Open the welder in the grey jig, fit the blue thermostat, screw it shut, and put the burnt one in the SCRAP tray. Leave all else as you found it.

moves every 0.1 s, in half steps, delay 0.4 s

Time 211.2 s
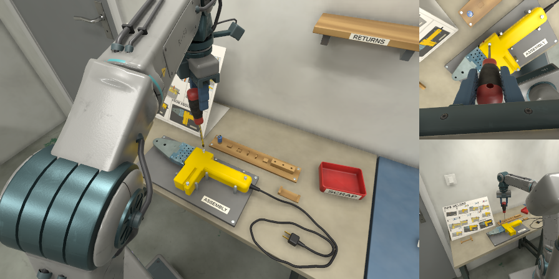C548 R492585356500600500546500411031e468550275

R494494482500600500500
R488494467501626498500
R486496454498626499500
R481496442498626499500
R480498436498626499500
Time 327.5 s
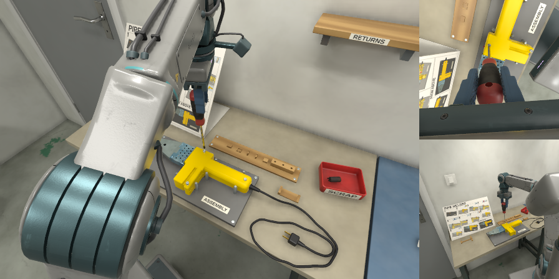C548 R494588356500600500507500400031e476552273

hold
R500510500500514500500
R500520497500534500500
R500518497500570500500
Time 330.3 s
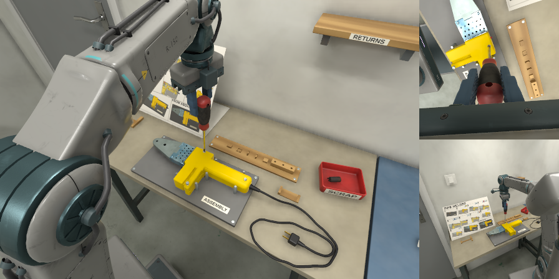C548 R492591356500600501581500559031e459548276

R497490500500404500500
R496500499500378500500e511500493
R497500497500374500500
R500500497502374501500
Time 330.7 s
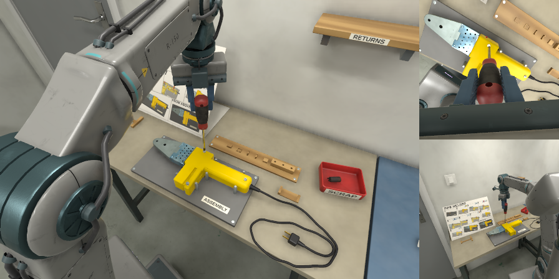C548 R493588356500600500599500512031e459548277

R497500497500372503500
R498500496500372500500
R500500497500372500500
R500500497500372500500
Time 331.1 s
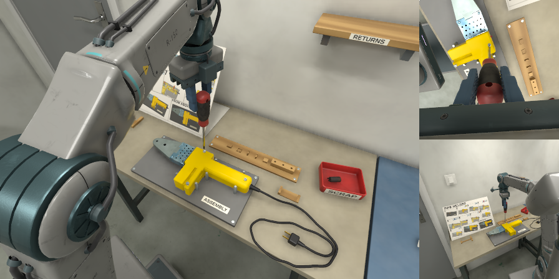C548 R492587356500600500557500582031e461548276

R503502497500372500500
R503500497500372500500e514502493
R503500497500374500500
R504500498500374500500
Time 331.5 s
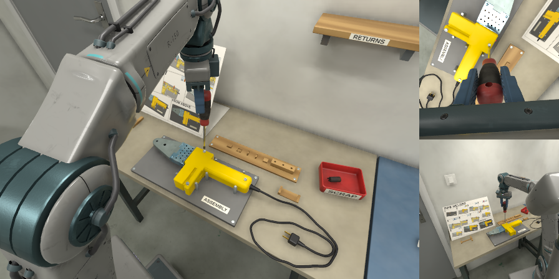C548 R492588356500600500471500596031e462548275

R504500498500372500500
R503500500500372500500
R503500500502372501500
R502500501502372501500e527508496
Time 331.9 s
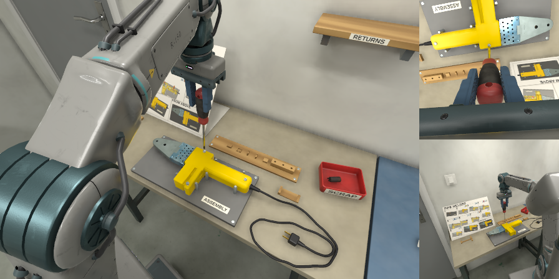C548 R492588355500600500407500538031e464548274

R504500501500372500500
R505500504500372500500
R502500504500372500500
R502500504502372501500
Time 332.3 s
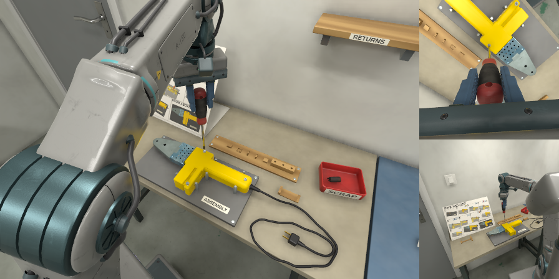C548 R493588355500600500413500451031e468549273

R500500503502382501500e541512495
R499500502502424501500
R500500500500468500500
hold
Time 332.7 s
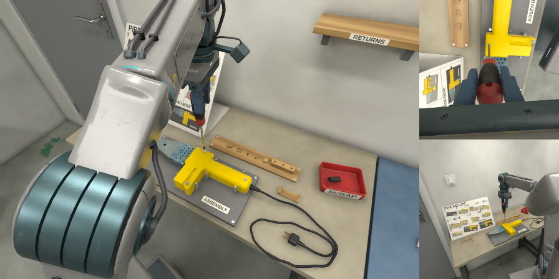C548 R493588356500600500485500401031e474551273

hold
R501510498500514500500
R501520498500532500500
R500518497500570500500
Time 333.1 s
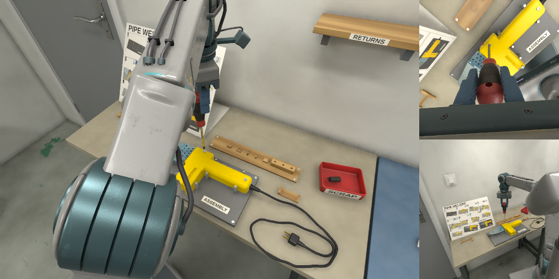C548 R493588356500600500530500405031e478552273

R500506497500602500500
R498502496498620499500
R497502497498624499500
R497502497498624499500e472494503
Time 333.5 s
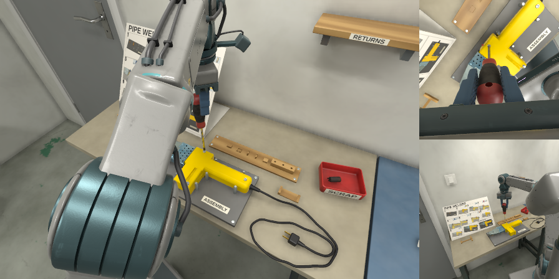C548 R494590356500600500521500402031e477552272

R497502497498624499500
R497504497500624500500
R497504497500624500500
R497504500498624499500
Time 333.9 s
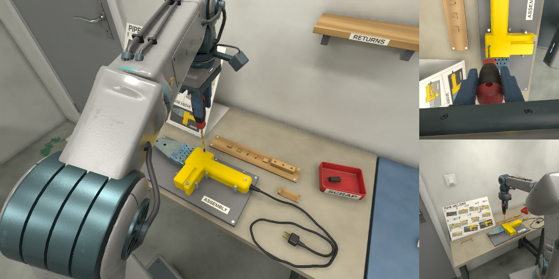C548 R493591355500600500437500423031e468549272

R497504500497624500500
R497504500497624500500
R497504500500626500500
R499504502497626500500
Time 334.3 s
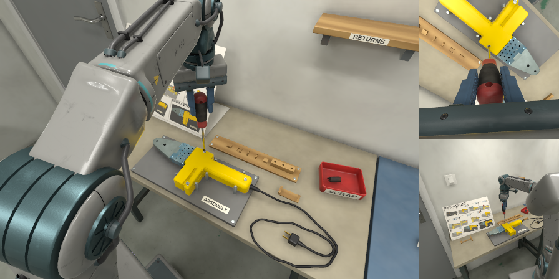C548 R492591355500600501401500488031e464548273

R500504503497624500500e503502505
R500504503497624500500
R500504503497624500500
R500504503497624500500
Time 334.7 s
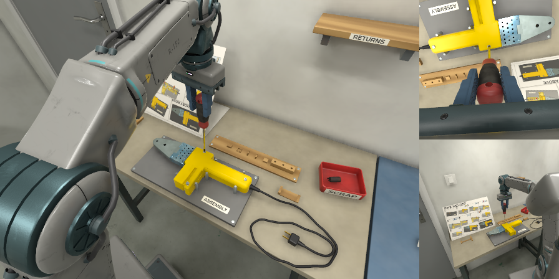C548 R492591355500600501427499569031e461548274

R502504501497624500500
R503504500499624502500
R503504500497624500500
R503504500497626500500
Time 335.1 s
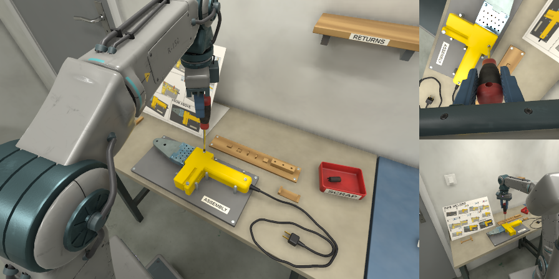C548 R492591356500600501506499600031e461548275

R503502500497618500500
R501490498497576500500
R501476498497522500500
R500478500498456499500
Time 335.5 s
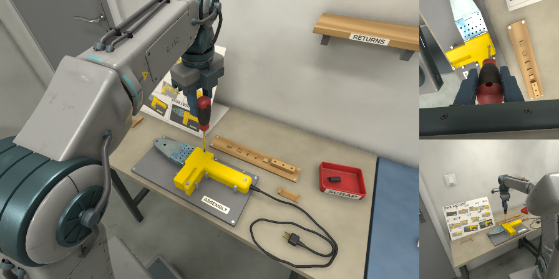C548 R492591356500600501586500550031e459548276

R497490500500404500500e511500496
R496498499502378501500e511500493
R498500496502372501500
R497500497500372500500
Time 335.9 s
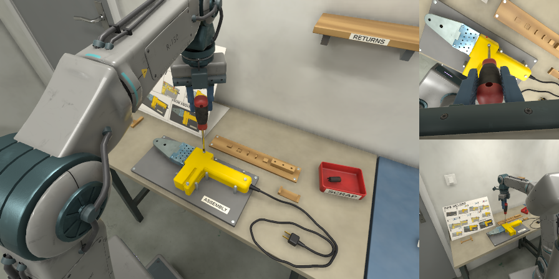C548 R493588356500600500599500512031e459548277

R497500497500372500500
R500500497500374500500
R500500497502374501500
R500500497500372500500
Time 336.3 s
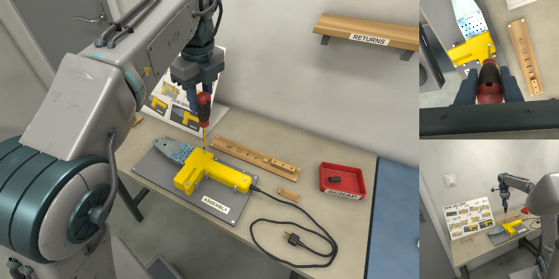C548 R492588356500600500557500582031e461548276

R501500496500372500500e514502493
R503500497500372500500
R505500497500372500500
R503500500500372500500
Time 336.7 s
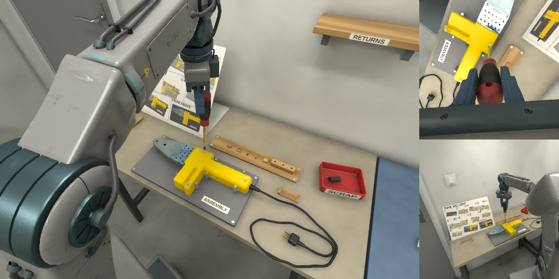C548 R492588355500600500472500596031e461548275

R503500500500372500500
R504500498500372500500
R503500500500372500500e524504494
R504500501500374500500
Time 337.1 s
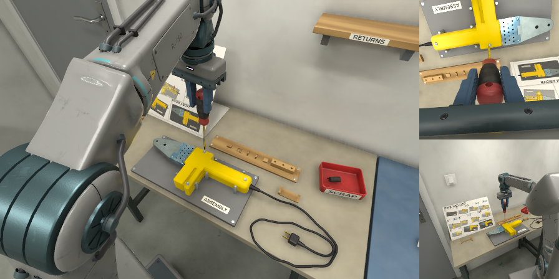C548 R492588355500600500407500537031e464548274

R506502502502374501500
R503500503502372501500
R500500503500372500500
R502500504500372500500e543516499
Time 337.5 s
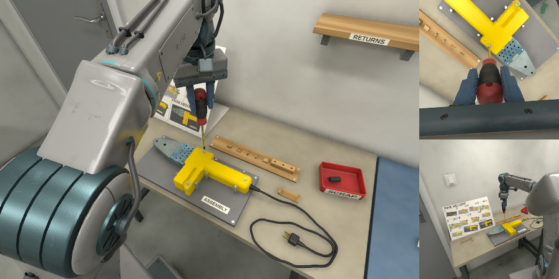C548 R493588355500600500413500450031e469549273

R502500504500380500500
R500498503502422501500
R499498502
hold
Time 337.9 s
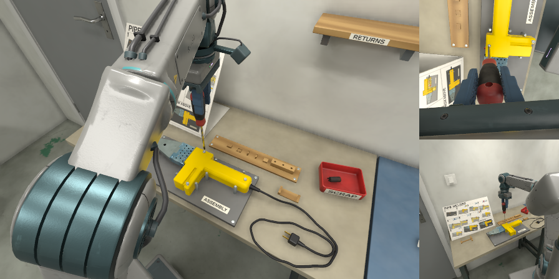C548 R493589355500600500484500401031e475551272

R500500500500500500500
R500502500500502500500
R498512499500512500500
R500520497500532500500
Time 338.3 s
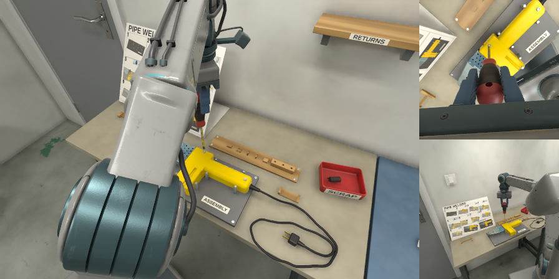C548 R493588356500600500530500405031e479553272

R498516496498568499500
R500506497498602499500
R498502496498620499500
R498502496498624499500e466490500
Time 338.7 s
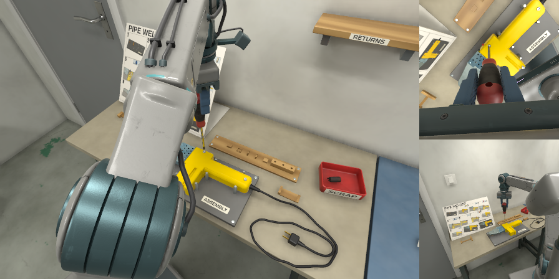C548 R493589356500600500527500404031e479553272

R498502496498624499500
R498502496500624500500
R497504497498624499500
R496504499498624499500
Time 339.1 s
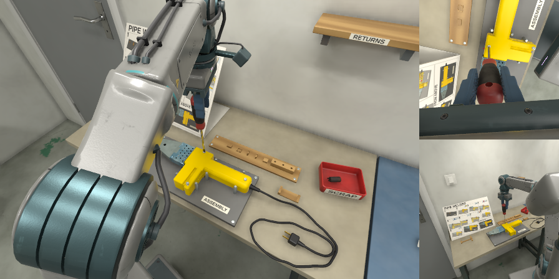C548 R493591355500600500465500406031e472550272

R497504500497624500500
R497504500498624499500
R497504500498624499500
R497504500498624499500e496500502
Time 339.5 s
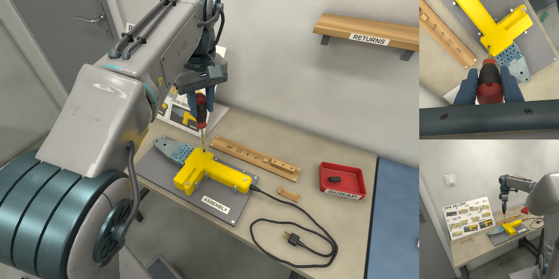C548 R492591355500600501403500477031e464548273

R499504502497624500500
R499504502499626502500
R500504503497626500500
R500504503497624500500
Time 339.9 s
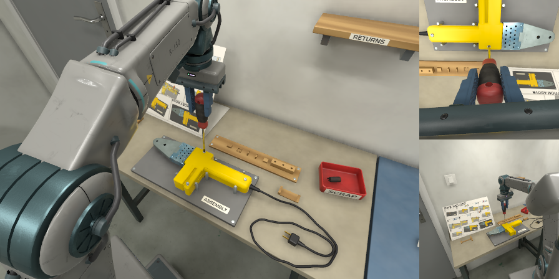C548 R492591355500600501414500551031e462548273

R500504503497624500500
R502504501498624499500
R502504501497624500500
R504504501497624500500
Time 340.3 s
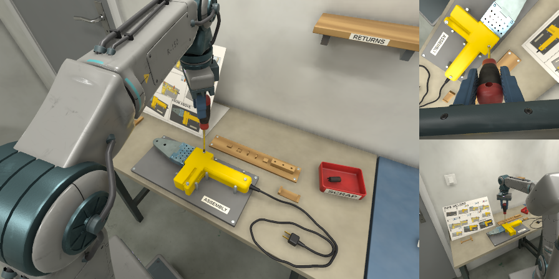C548 R491591356500600501495499600031e461548274

R504504501497624500500
R503502500497616500500
R503488500497576500500
R501476498497524500500
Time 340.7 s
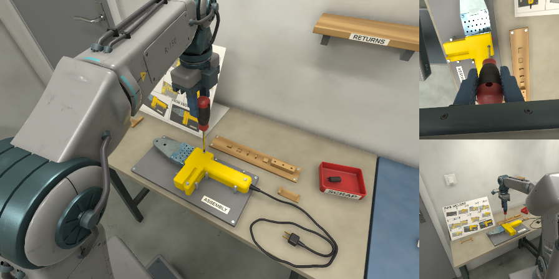C548 R492591356500600501574499568031e459548276

R498478499500458500500e513502500
R497492500500410500500
R498498499500386500500
R496500499500382500500
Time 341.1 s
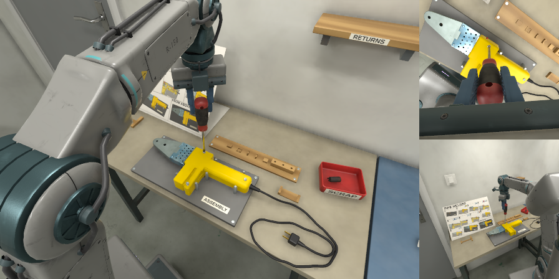C548 R492591356500600500600500510031e459548276

R497500497502380501500
R498502496502380501500
R498502496500380500500
R498500496500382500500
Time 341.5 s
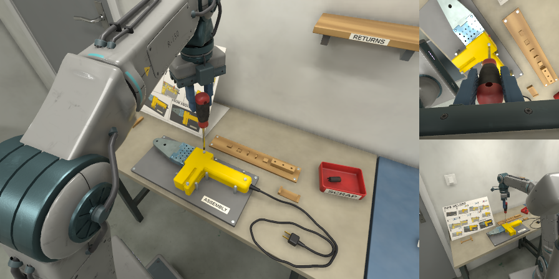C548 R492588356500600500577500564031e461548276

R500500497500380500500
R502500494499380502500e514500493
R501500496500380500500
R504500495500382500500
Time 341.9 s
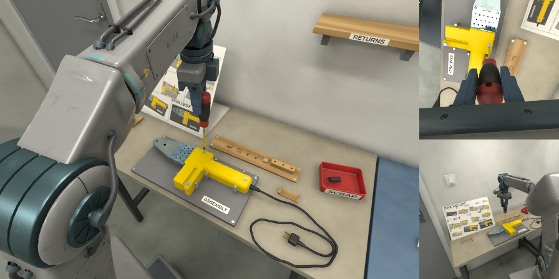C548 R491588355500600500503500600031e461548275

R504502498500380500500
R504502498500380500500
R506500499502380501500
R503498500500388500500e519506495
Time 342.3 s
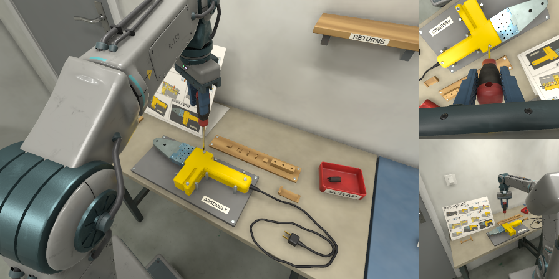C548 R492589355500600500427500569031e463548273

R503500500500428500500
R500500500500470500500
hold
hold
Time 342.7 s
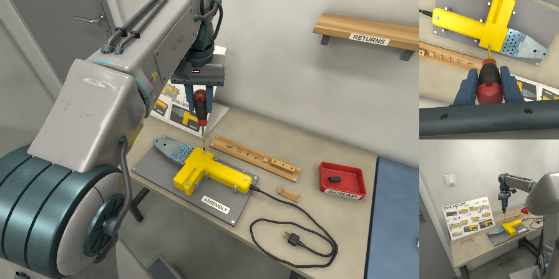C548 R492589354500600500400500492031e466548273

R500502500
R499506502500502500500
R499512502500514500500
R499516502500530500500
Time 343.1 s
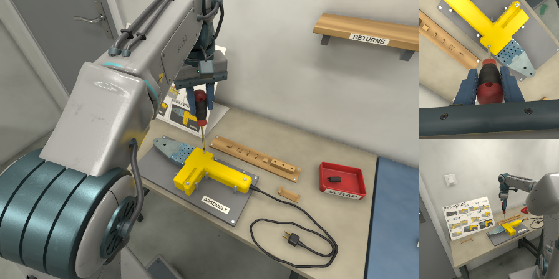C548 R493589355500600500405500470031e467549273

R497512500500566500500
R497506500500598500500
R496504502500614500500
R496504502500618500500
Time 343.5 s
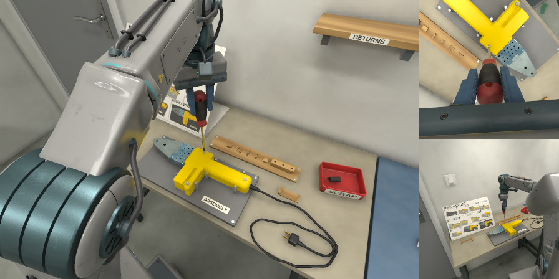C548 R492590355500600500404500473031e466549273

R496504502500618500500
R497504503500618500500
R499504504499618502500
R499504504499612502500
